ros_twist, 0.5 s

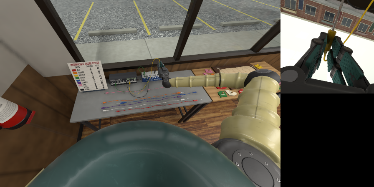R 836 -268 247, 100 5 0, -5 100 0, 13. Base. Head -6 55. Camera 122 -9 827, 57 -6 -82, -10 -99 0

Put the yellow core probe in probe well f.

twist: {linear: {x: 0.075, y: -0.022, z: -0.002}, angular: {x: 0.00, y: 0.00, z: 0.00}}
gripper: {position: 0.000}
cmd_vel: {linear: {x: 0.000, y: 0.000}, angular: {z: 0.000}}
head: {pan: 0.00, tilt: 0.00}
